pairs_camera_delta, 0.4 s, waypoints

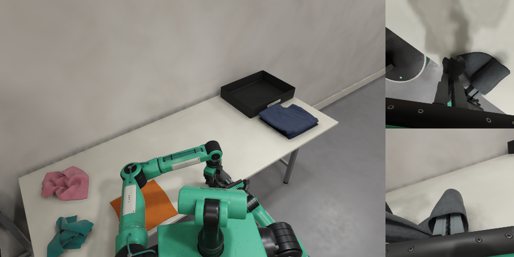R 168 263 1468, -55 -53 65, 83 -28 48, 4. L 99 258 1356, 3 76 65, 47 -58 66, 7. Base. Camera 2039, -3 -76 -65

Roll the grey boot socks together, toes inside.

R: position x=-1 y=+0 z=+0 rotation rx=-0.1 ry=+0.1 rz=-0.1 grip=-4 | L: position x=+1 y=-5 z=+0 rotation rx=+0.0 ry=+1.1 rz=+1.0 grip=-1 | base forward=+0 left=+0 turn_left=+0.0
